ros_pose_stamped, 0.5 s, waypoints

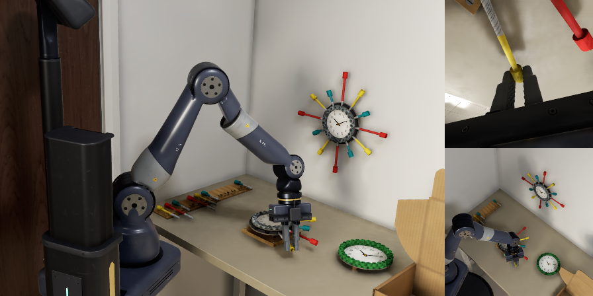R 256 -394 843, -25 -19 -95, 61 -79 -1, 14. Camera -1163 -767 1607, 88 37 -31, 40 -92 4
pose: {position: {x: 0.2559, y: -0.3937, z: 0.8427}, orientation: {x: 0.934, y: 0.320, z: -0.150, w: 0.049}}
gripper: {position: 0.0142}

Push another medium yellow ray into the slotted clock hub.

pose: {position: {x: 0.2654, y: -0.3853, z: 0.8407}, orientation: {x: 0.935, y: 0.317, z: -0.151, w: 0.052}}
gripper: {position: 0.0096}
